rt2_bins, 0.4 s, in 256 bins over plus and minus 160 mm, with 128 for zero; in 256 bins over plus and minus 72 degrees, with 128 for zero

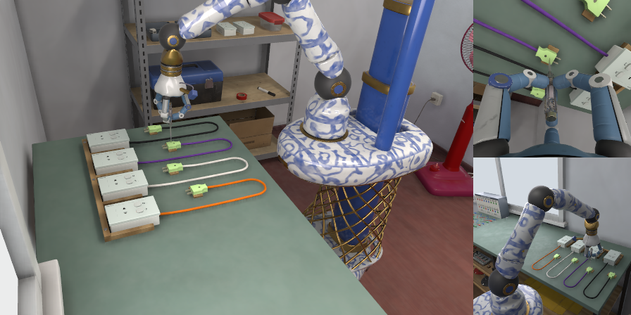R 550 -118 102, 7 -2 -100, 100 -4 7, 8, tips 0 -13 132, 9 5 131, -11 5 131. Base. Camera 831 964 686, -36 -76 -54, -92 40 5

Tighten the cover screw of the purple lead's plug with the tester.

0 122 128 128 128 128 129 255 128 128 128 128 128 128 128 127 128 128 128 128
